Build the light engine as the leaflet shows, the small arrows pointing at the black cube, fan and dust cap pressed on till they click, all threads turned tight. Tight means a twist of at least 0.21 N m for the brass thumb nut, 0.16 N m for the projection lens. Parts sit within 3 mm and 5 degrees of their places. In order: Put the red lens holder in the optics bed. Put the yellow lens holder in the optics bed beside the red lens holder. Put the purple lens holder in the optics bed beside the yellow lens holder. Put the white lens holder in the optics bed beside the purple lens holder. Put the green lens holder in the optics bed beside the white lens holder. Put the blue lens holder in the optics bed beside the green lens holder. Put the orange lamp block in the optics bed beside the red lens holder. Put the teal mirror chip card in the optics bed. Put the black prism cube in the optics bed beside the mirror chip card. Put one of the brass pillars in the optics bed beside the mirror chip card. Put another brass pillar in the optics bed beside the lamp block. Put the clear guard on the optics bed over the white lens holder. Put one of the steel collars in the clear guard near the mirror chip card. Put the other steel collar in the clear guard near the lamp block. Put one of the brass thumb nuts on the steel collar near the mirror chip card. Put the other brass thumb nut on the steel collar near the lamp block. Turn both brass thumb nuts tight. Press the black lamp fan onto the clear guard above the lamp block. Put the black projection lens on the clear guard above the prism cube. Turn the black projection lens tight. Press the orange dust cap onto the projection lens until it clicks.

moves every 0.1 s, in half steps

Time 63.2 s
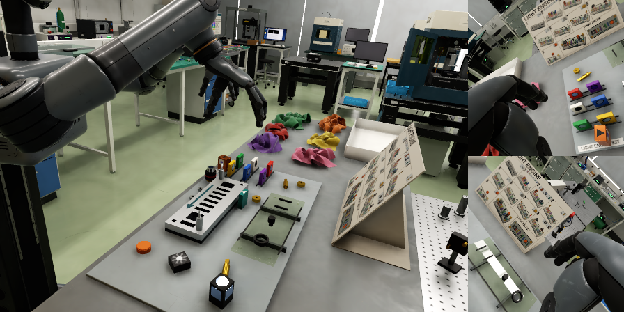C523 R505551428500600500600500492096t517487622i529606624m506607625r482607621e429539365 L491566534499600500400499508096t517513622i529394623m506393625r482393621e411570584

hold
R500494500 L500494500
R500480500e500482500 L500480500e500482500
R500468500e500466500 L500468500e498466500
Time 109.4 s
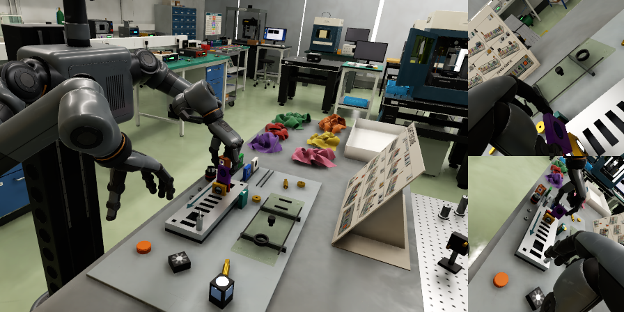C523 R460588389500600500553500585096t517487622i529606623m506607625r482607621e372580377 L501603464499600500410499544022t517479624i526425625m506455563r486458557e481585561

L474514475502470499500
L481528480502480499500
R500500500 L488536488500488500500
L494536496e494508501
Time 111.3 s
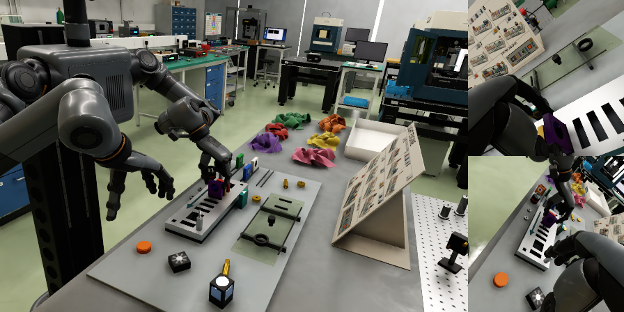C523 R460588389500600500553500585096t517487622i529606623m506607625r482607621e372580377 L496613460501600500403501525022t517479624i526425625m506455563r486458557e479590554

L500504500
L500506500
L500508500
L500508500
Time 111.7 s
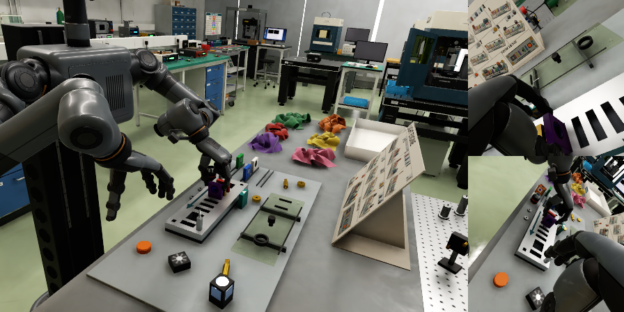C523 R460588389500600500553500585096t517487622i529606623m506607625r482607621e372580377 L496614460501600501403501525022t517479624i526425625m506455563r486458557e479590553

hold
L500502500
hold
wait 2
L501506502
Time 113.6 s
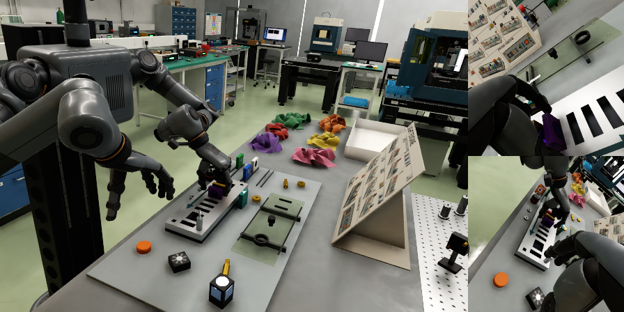C523 R460588389500600500553500585096t517487622i529606623m506607625r482607621e372580377 L496618460501600500403501525035t516489624i527418625m506457570r487459562e478591554

Lr500501504
hold
Lr500500501
Lr500500501
L500498500
L500486500
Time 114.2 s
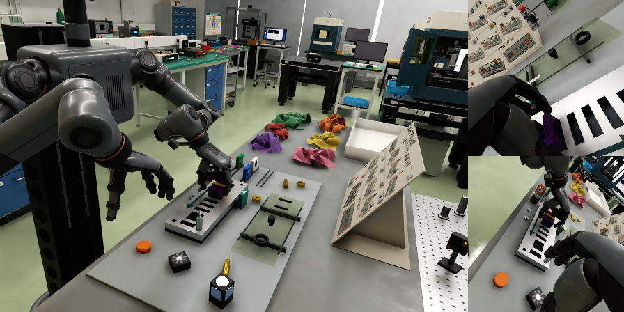C523 R460588389500600500553500585096t517487622i529606623m506607625r482607621e372580377 L496618460501600500403501524035t516489623i527419625m506456574r487460566e478591554

L501474502500502500500
L504466509500506500500
L510464520500512500500
L516470532500522500500
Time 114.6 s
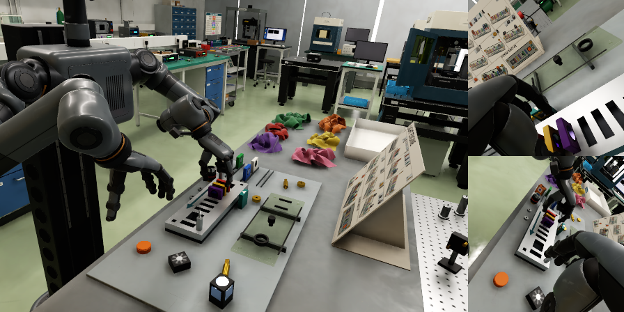C523 R460588389500600500553500585096t517487622i529606623m506607625r482607621e372580377 L497611462501600500405501531035t516489623i527419625m506456574r487460567e479589556

L523478542500530500500e500466572
L526480547500534500500
L525482550501536502500
L525484550501536502500
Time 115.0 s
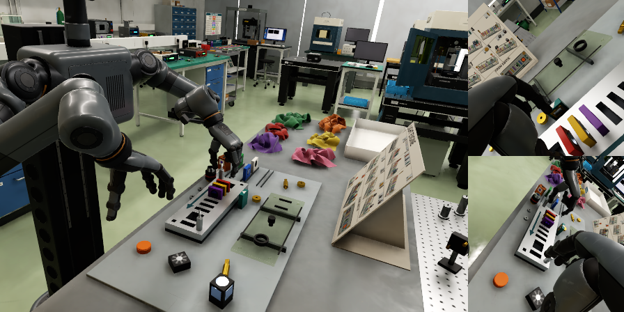C523 R460588389500600500553500585096t517487622i529606623m506607625r482607621e372580377 L502607473501600500416500555035t516489623i527419625m506456574r487460567e478581573

L527486549500536500500
L528490551498536501500
L528496551499536503500
L527502549501536502500
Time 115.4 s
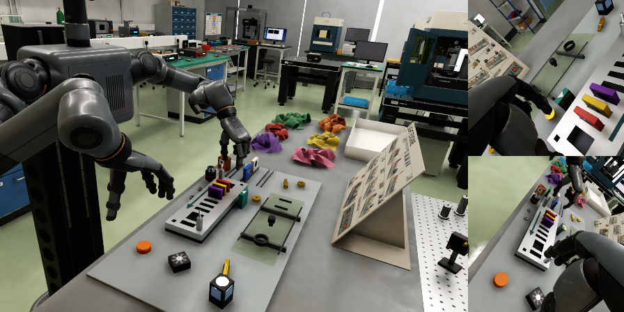C523 R460588389500600500553500585096t517487622i529606623m506607625r482607621e372580377 L508605483500600500434500575035t516489623i527419625m506456574r487460567e472572588

L527506549500536500500
L527510549500536500500
L527512549500536500500
L527512549500536500500
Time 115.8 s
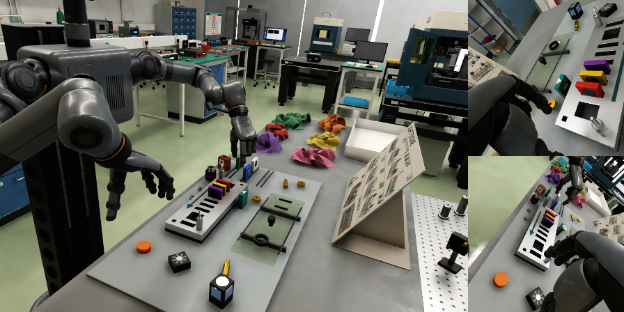C523 R460588389500600500553500585096t517487622i529606623m506607625r482607621e372580377 L513607493500600500454500589035t516489623i527419625m506456574r487460567e467562597

L528512551501534502500
L528510551501534502500
L527510549500536500500
L527512549500536500500
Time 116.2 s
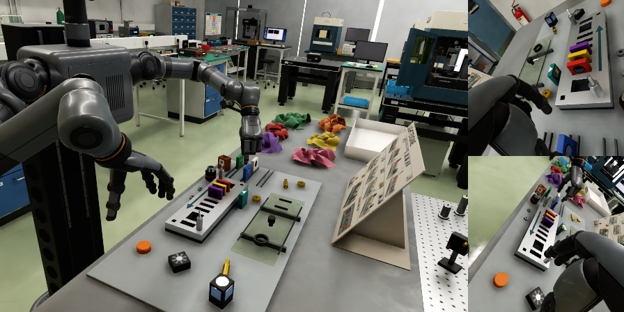C523 R460588389500600500553500585096t517487622i529606623m506607625r482607621e372580377 L520610505500600499482501598035t516489623i527419625m506456574r487460567e464556600

L527512549503536501500
L527510549503538501500
L527510549500538500500
L524512548500536500500
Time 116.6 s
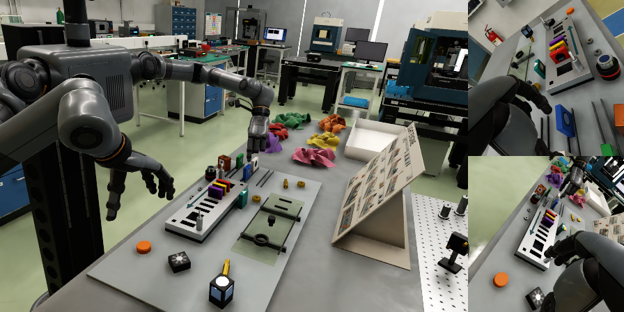C523 R460588389500600500553500585096t517487622i529606623m506607625r482607621e372580377 L525612515500600499509501600035t516489623i527419625m506456574r487460567e465558599

L523510547501534502500e515510486
L521508539503528501500
L516506528502522499500
L507504514
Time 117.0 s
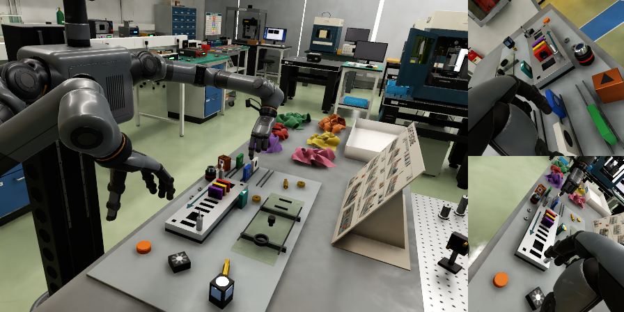C523 R460588389500600500553500585096t517487622i529606623m506607625r482607621e372580377 L529614522500600500527500596035t516489623i527419625m506456574r487460567e468561596

hold
hold
L498500501500500500500
hold
L500502500
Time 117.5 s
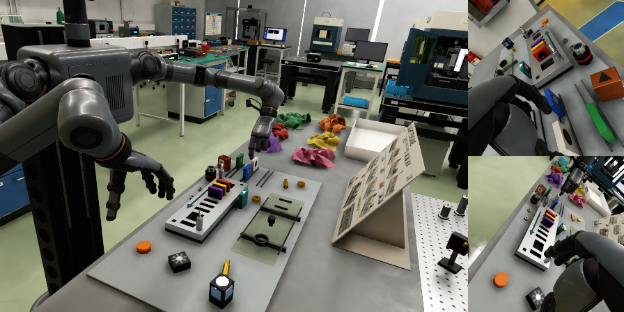C523 R460588389500600500553500585096t517487622i529606623m506607625r482607621e372580377 L529614523500600500528500596035t516489623i527419625m506456574r487460567e468561596

L500508500
L502516499
L502524499
L499526498t501498500i500503500
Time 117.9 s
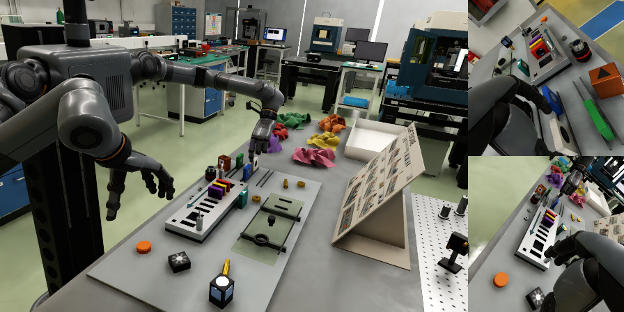C523 R460588389500600500553500585096t517487622i529606623m506607625r482607621e372580377 L530617523500600500528500596035t516489623i527419625m506456574r487460567e468562596

L500522500t501497500
L500516500t501491499i499509499m500500498r500500498
L500510500t500499500i500501500m500500501r500499500
Lt499500500m500500501r500500501
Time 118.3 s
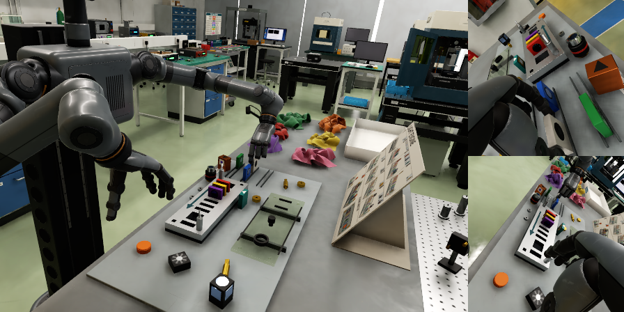C523 R460588389500600500553500585096t517487622i529606623m506607625r482607621e372580377 L530621523500600500528500596027t517484623i526425624m506456574r487460566e468564595

Lr500500501
Lt500498500i500503500
Lt500495500i499505500
hold
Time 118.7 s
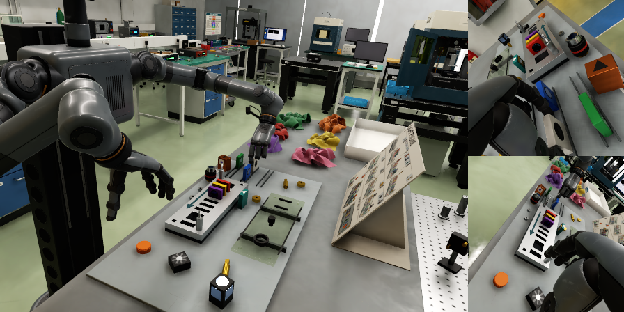C523 R460588389500600500553500585096t517487622i529606623m506607625r482607621e372580377 L530621523500600500528500596026t517483623i526425625m506456575r487460567e468564595

Lt500495500i499505500
Lt501497500
Lt501490499i499510498m500500497r500500498
Lt502483497i499516496r500500497
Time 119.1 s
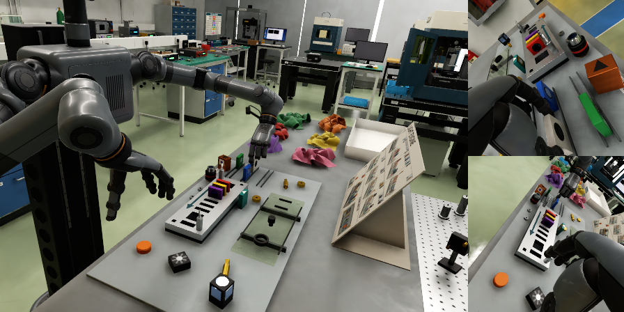C523 R460588389500600500553500585096t517487622i529606623m506607625r482607621e372580377 L530621523500600500528500596024t516482624i526427625m506456574r487460566e468564595

Lt502482496i499517495m500500497
Lt502480496i498518495m500500497r500500497
Lt503481496m500500497r500500497
Lm500500497
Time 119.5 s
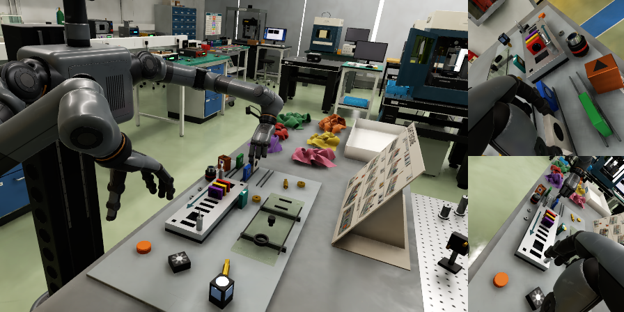C523 R460588389500600500553500585096t517487622i529606623m506607625r482607621e372580377 L530621523500600500528500596023t515481623i526427625m506456570r487460562e468564595

Lm500500497r500500497
hold
L499496498m500500497r500500497
L499486498
L498472496500498500500m500500497r500499498
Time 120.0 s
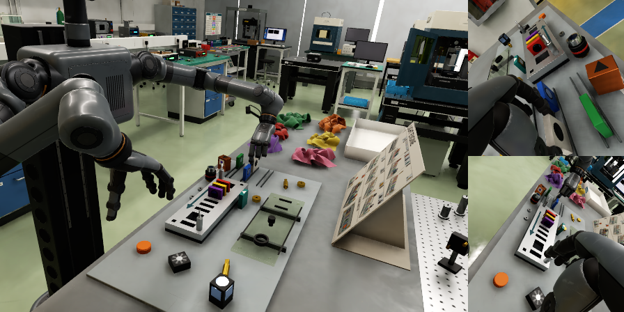C523 R460588389500600500553500585096t517487622i529606623m506607625r482607621e372580377 L530621523500600500528500596023t515481623i526427625m506456566r487460559e468564595

L495454489500492500500
L489440479500486500500
L481440467500478500500t504481496m500499499r500499499
L476452456500472500500
